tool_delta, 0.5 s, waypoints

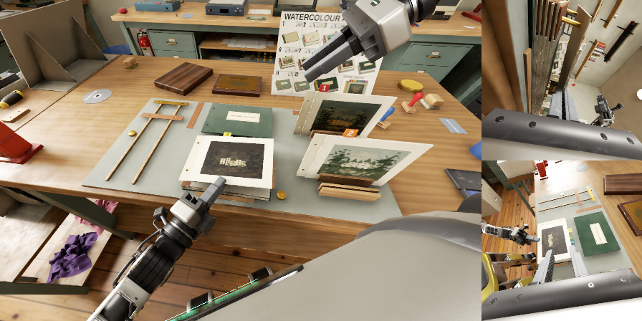R 129 145 329, -70 71 10, 14 -1 99, 30. L -49 367 216, 54 -3 84, -7 -100 1, 3. Base. Head -20 52. Camera 434, 0 79 62, 100 0 0

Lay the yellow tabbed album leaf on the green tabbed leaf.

R500501500 L501488500499499500497 B500500500
